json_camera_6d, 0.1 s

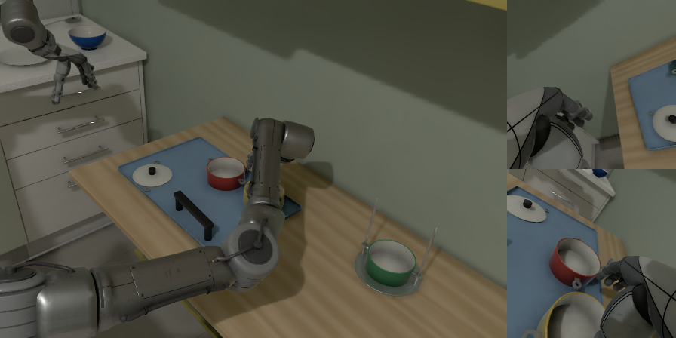R 26 38 1287, -8 80 59, -38 -57 73, 104, tips 7 -28 125, 25 128 125, 6 129 125, -11 129 121. L -466 -203 1236, -7 82 56, -45 48 -76, 104, tips 9 10 133, 25 -112 135, 6 -113 135, -11 -113 131. Base. Camera 830, 7 -82 -56
{"right": {"position": [0.026, 0.038, 1.287], "rotation": [-0.921, 0.169, -0.350, -0.381, -0.571, 0.727], "gripper": 0.104, "thumb": [0.007, -0.028, 0.125], "index": [0.025, 0.128, 0.125], "middle": [0.006, 0.129, 0.125], "ring": [-0.011, 0.129, 0.121]}, "left": {"position": [-0.466, -0.203, 1.236], "rotation": [0.891, 0.303, -0.338, -0.448, 0.478, -0.755], "gripper": 0.104, "thumb": [0.009, 0.010, 0.133], "index": [0.025, -0.112, 0.135], "middle": [0.006, -0.113, 0.135], "ring": [-0.011, -0.113, 0.131]}, "base": [0.000, 0.000, 0.000]}

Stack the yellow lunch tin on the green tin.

{"right": {"position": [0.025, 0.049, 1.295], "rotation": [-0.921, 0.166, -0.352, -0.374, -0.632, 0.679], "gripper": 0.104, "thumb": [0.008, -0.018, 0.129], "index": [0.025, 0.123, 0.129], "middle": [0.006, 0.124, 0.129], "ring": [-0.011, 0.124, 0.125]}, "left": {"position": [-0.466, -0.203, 1.236], "rotation": [0.891, 0.304, -0.337, -0.448, 0.477, -0.756], "gripper": 0.104, "thumb": [0.009, 0.010, 0.133], "index": [0.025, -0.112, 0.135], "middle": [0.006, -0.113, 0.135], "ring": [-0.011, -0.113, 0.131]}, "base": [0.000, 0.000, 0.000]}
